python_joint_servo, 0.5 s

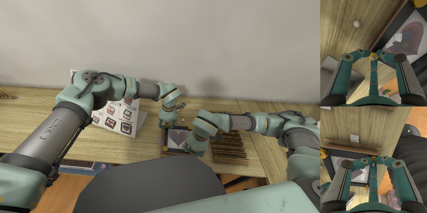R joints 49 50 -77 137 -161 117 79, 307 -207 72, 1 0 -100, -81 58 -1, 11, tips 0 -12 144, 12 6 145, -13 7 145. L joints 86 -10 -117 72 -107 75 -71, 464 -118 66, 0 0 -100, -66 -75 0, 18, tips 0 17 147, 15 -9 146, -16 -8 146. Torso joints 387. Base. Camera 101 -16 668, 63 -11 -76, -17 -98 0
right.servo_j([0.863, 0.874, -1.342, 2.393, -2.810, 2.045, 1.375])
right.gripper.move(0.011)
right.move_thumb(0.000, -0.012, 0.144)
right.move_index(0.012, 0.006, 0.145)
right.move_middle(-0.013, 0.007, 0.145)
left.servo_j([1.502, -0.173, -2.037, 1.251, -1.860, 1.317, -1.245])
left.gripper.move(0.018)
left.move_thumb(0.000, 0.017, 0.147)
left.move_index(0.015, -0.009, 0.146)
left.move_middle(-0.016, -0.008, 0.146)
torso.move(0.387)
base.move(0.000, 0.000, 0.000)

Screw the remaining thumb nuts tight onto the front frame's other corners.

right.servo_j([0.787, 0.858, -1.249, 2.386, -2.866, 2.129, 2.432])
right.gripper.move(0.000)
right.move_thumb(0.000, -0.008, 0.142)
right.move_index(0.002, 0.001, 0.139)
right.move_middle(-0.004, 0.002, 0.140)
left.servo_j([1.546, -0.193, -2.113, 1.251, -1.756, 1.234, -2.612])
left.gripper.move(0.003)
left.move_thumb(0.000, 0.005, 0.142)
left.move_index(0.005, 0.000, 0.140)
left.move_middle(0.000, -0.005, 0.139)
